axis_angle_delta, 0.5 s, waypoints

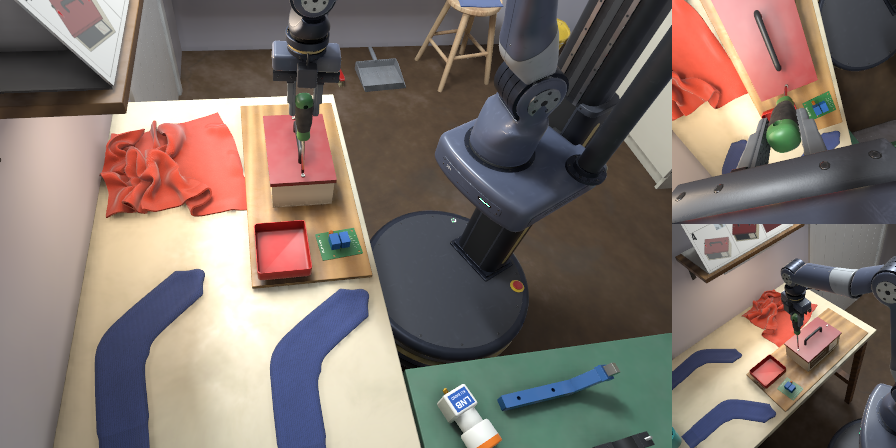R 494 -160 286, 1 -2 -100, -87 48 -1, 32. Base. Camera 857 418 843, -38 -47 -80, -83 55 8

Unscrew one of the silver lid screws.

position: -0.4 0.1 -0.2; rotation: 0.01 -0.01 -1.00 63.8; gripper: 0.1
base: 0.0 0.0 0.0
